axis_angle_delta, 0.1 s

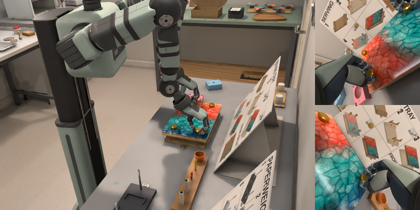R 432 -118 67, 0 0 -100, 100 -2 0, 16, tips 13 26 104, 18 55 105, 3 54 105, -10 49 102. L 380 95 66, -1 1 -100, -100 4 1, 16, tips 13 -26 104, 17 -55 105, 3 -54 105, -11 -49 102. Base. Camera 497 -1035 700, -19 85 -49, 98 18 -7

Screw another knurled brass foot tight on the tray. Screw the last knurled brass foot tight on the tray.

right position: 0.1 0.0 0.0; rotation: 0.00 0.00 -1.00 13.5; gripper: 0.1; thumb: 0.2 1.7 -0.6; index: -0.1 -1.1 -0.4; middle: 0.0 -0.7 -0.3; ring: 0.0 0.0 0.0
left position: -0.1 0.0 -0.2; rotation: -0.02 0.04 -1.00 13.0; gripper: 0.1; thumb: 0.0 -1.9 -0.8; index: -0.1 1.3 -0.4; middle: 0.1 0.7 -0.3; ring: 0.0 0.0 0.0
base: 0.0 0.0 0.0
